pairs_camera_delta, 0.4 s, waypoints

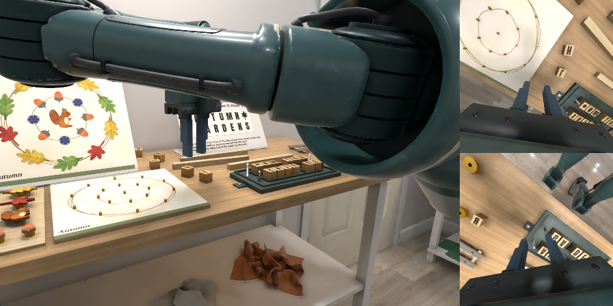R 238 -26 767, -2 97 25, -18 24 -95, 36. L -72 -8 603, -3 97 25, 62 -18 77, 28. Base. Camera 234, 2 -97 -25

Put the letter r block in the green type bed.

R: position x=+25 y=-9 z=+35 rotation rx=-0.9 ry=+41.4 rz=+10.6 | L: position x=+1 y=+0 z=+0 rotation rx=-0.2 ry=+0.0 rz=+0.1 | base forward=+0 left=+0 turn_left=+0.0
